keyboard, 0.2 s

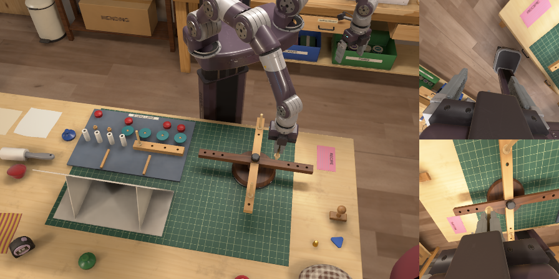R 241 1103 834, -1 100 1, -98 -1 18, 9. L 552 998 1222, 0 100 0, -91 0 -42, 94. Base. Camera 1311, -1 78 62, 100 1 0

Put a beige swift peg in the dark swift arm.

R> d45 r3 w6 x9
